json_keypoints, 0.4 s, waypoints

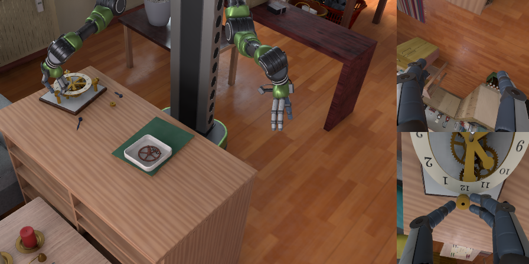R 637 -285 884, -1 1 -100, -19 98 1, 25, tips 0 -22 144, 12 21 146, -12 19 146. L 531 685 1057, 33 34 -88, -94 6 -33, 126, tips 0 75 145, 12 -74 147, -12 -74 147. Base. Camera 1762 930 2073, -67 -32 -67, -46 89 4
{"right": {"points": [637.8, -286.2, 1003.7, 641.1, -307.4, 883.6, 632.8, -263.6, 883.9], "thumb": [0.0, -21.7, 144.4], "index": [11.5, 21.0, 146.5], "middle": [-11.5, 18.9, 145.7]}, "left": {"points": [491.2, 644.2, 1162.2, 462.6, 690.0, 1032.5, 600.0, 680.8, 1081.2], "thumb": [0.0, 75.2, 145.4], "index": [11.5, -74.1, 146.5], "middle": [-11.5, -74.1, 146.5]}, "base": [0.0, 0.0, 0.000]}

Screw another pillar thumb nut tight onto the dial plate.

{"right": {"points": [638.0, -284.2, 1003.1, 655.9, -292.6, 883.0, 619.0, -276.4, 883.1], "thumb": [0.0, -20.6, 145.4], "index": [11.5, 16.9, 146.5], "middle": [-11.5, 16.7, 146.7]}, "left": {"points": [491.5, 644.3, 1162.2, 462.8, 690.0, 1032.5, 600.3, 680.8, 1081.1]}, "base": [0.0, -0.1, 0.000]}
